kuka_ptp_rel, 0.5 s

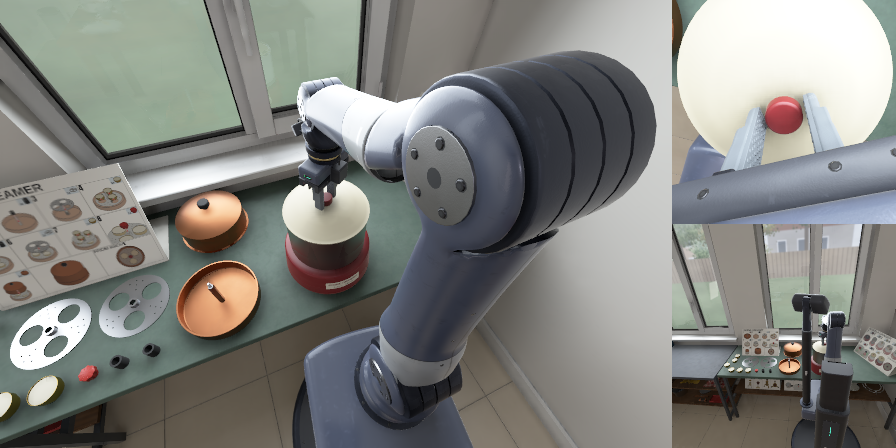R joints -9 13 93 1 73 146, 424 58 270, 0 1 -100, 68 -73 -1, 38. Torso joints 421. Base. Camera 13 136 719, 59 -15 -79, -24 -97 0

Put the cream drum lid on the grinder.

PTP_REL {A1 0.07, A2 -0.58, A3 -1.26, A4 -0.01, A5 1.84, A6 -0.05}
GRIP(49.7)
